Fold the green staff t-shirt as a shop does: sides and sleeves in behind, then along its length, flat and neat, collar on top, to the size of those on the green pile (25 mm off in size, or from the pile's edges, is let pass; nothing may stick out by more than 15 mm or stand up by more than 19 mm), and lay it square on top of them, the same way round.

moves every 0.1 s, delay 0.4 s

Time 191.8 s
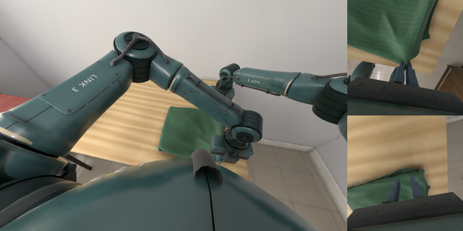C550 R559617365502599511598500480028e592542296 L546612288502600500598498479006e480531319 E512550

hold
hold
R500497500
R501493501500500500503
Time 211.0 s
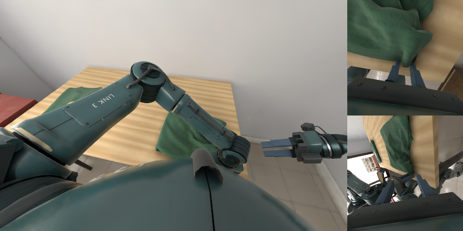C550 R582601296420557517556582488059e629568211 L546631282503600500598497479027e483546317 E512550

hold
L500500500500500501496
hold
L500500499500500500500
hold
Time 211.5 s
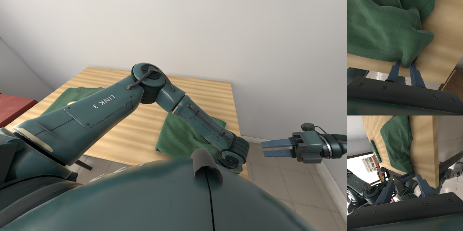C550 R582601296420557517556582488059e629568211 L546632282503600500598497479027e483546317 E512550

L500500500
L500500500500500500496
hold
hold
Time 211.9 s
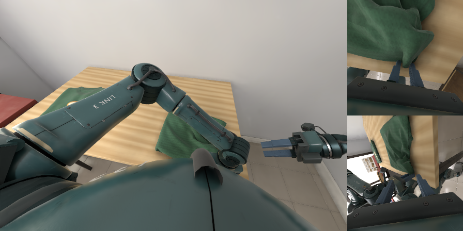C550 R582601296420557517556582488059e629568211 L546632282502600500598498479023e484546316 E512550

hold
L500500500500500500496
hold
hold
hold
